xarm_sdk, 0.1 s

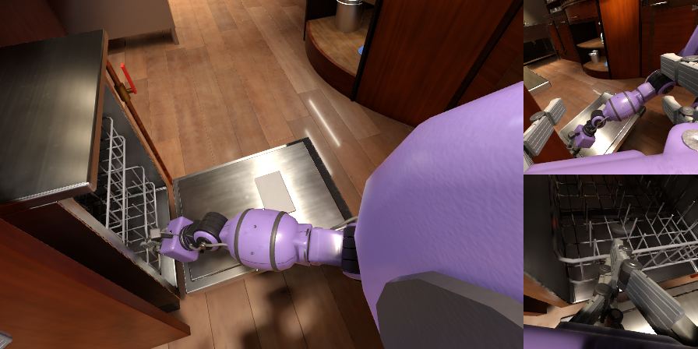R 641 433 287, 31 73 -61, 92 -39 0, 0. L 318 366 754, 68 -72 -14, -72 -69 6, 128. Camera 272 197 1011, 58 -14 -80, -29 -96 -4
right.set_servo_cartesian([641.3, 432.7, 287.4, 180.0, -52.1, 67.1])
right.set_gripper_position(0)
left.set_servo_cartesian([318.0, 365.7, 754.3, 156.7, -81.3, -23.4])
left.set_gripper_position(850)

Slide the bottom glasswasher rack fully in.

right.set_servo_cartesian([641.5, 418.5, 288.4, 180.0, -52.2, 67.1])
left.set_servo_cartesian([318.1, 365.9, 754.1, 156.5, -81.3, -23.3])
